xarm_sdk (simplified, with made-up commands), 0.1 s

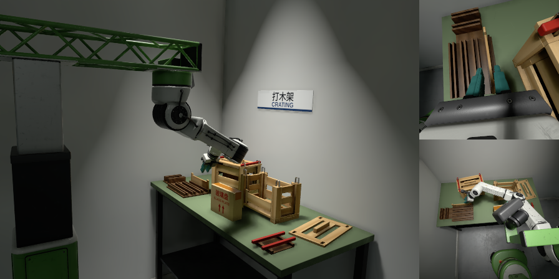R 778 496 933, -1 61 -79, 100 1 0, 25. Base. Camera -131 -1000 1355, 53 84 -14, 85 -53 3
arm.set_servo_cartesian([778.0, 495.5, 933.2, 180.0, -38.0, 90.7])
arm.set_gripper_position(225)
base.move(0.0, 0.0, 0.0)

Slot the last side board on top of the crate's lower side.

arm.set_servo_cartesian([779.1, 532.1, 920.7, 179.6, -38.2, 90.7])
